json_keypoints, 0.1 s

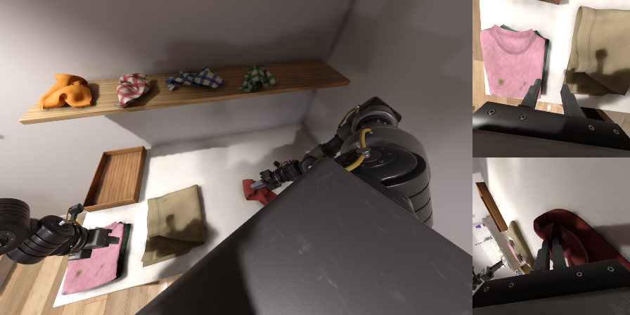R 343 -342 820, 44 61 -66, -39 -53 -75, 7. L 454 229 933, 12 -6 -99, -49 -87 0, 40. Base. Head -38 52. Camera 109 -47 1521, 49 -38 -79, -62 -79 0
{"right": {"points": [289.9, -414.9, 898.9, 348.2, -334.7, 830.0, 337.7, -349.1, 809.6]}, "left": {"points": [439.2, 236.9, 1052.2, 439.2, 203.1, 933.2, 468.3, 255.2, 933.4]}, "base": [0.0, 0.0, 0.000], "head": [-0.664, 0.907]}

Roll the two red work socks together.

{"right": {"points": [288.5, -417.0, 903.4, 349.2, -333.3, 838.7, 332.1, -356.8, 806.8]}, "left": {"points": [439.3, 237.4, 1052.0, 439.3, 203.6, 933.1, 468.4, 255.6, 933.3]}, "base": [0.0, 0.0, -0.001]}
